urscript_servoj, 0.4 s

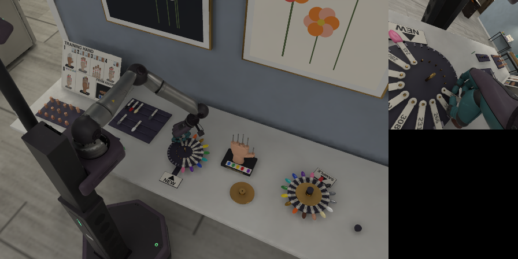R joints -5 88 -51 74 -113 -90 -21, 454 -142 41, 6 7 -100, -76 65 0, 1, tips 17 35 106, 18 56 109, 7 45 63, -10 43 56, -22 42 51. Torso joints 814. Base. Camera -384 -880 1501, 50 39 -78, 57 -82 -4
servoj([-0.0918, 1.5438, -0.8932, 1.2902, -1.9807, -1.5653, -0.3732])
rq_move(253)
set_thumb([0.017, 0.035, 0.106])
set_index([0.018, 0.056, 0.109])
set_middle([0.007, 0.045, 0.063])
set_ring([-0.010, 0.043, 0.056])
set_little([-0.022, 0.042, 0.051])
set_torso([0.814])
set_base([0.000, 0.000, 0.0000])

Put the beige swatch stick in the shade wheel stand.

servoj([-0.0891, 1.5495, -0.8899, 1.2858, -1.9781, -1.5629, -0.3737])
rq_move(255)
set_thumb([0.018, 0.040, 0.104])
set_index([0.019, 0.051, 0.106])
set_ring([-0.010, 0.044, 0.056])
set_little([-0.021, 0.042, 0.051])
